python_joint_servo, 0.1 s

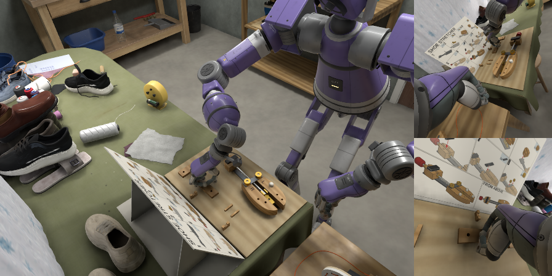R joints 86 36 -77 96 25 -89 97, 568 -177 756, 0 0 -100, 80 -60 0, 3, tips 18 33 106, 18 59 108, 6 43 71, -10 40 63. L joints 69 66 -43 118 77 -61 -7, 469 203 870, 0 0 -100, -64 77 0, 0, tips 15 -42 124, 22 -51 126, 4 -50 125, -12 -51 122. Torso joints 374. Base. Camera 1008 325 1595, -50 -53 -68, -67 74 -8
right.servo_j([1.506, 0.628, -1.344, 1.668, 0.443, -1.552, 1.691])
right.gripper.move(0.003)
right.move_thumb(0.018, 0.033, 0.106)
right.move_index(0.018, 0.059, 0.108)
right.move_middle(0.006, 0.043, 0.071)
right.move_ring(-0.010, 0.040, 0.063)
left.servo_j([1.209, 1.143, -0.747, 2.067, 1.344, -1.065, -0.130])
left.gripper.move(0.000)
left.move_thumb(0.015, -0.042, 0.124)
left.move_index(0.022, -0.051, 0.126)
left.move_middle(0.004, -0.050, 0.125)
left.move_ring(-0.012, -0.051, 0.122)
torso.move(0.374)
base.move(0.000, 0.000, 0.000)

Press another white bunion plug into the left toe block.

right.servo_j([1.507, 0.629, -1.343, 1.670, 0.444, -1.554, 1.690])
right.gripper.move(0.000)
right.move_thumb(0.019, 0.048, 0.099)
right.move_index(0.021, 0.044, 0.100)
right.move_middle(0.006, 0.043, 0.068)
right.move_ring(-0.010, 0.040, 0.060)
left.move_thumb(0.016, -0.046, 0.123)
left.move_index(0.021, -0.047, 0.124)
left.move_middle(0.004, -0.050, 0.124)
left.move_ring(-0.012, -0.052, 0.122)
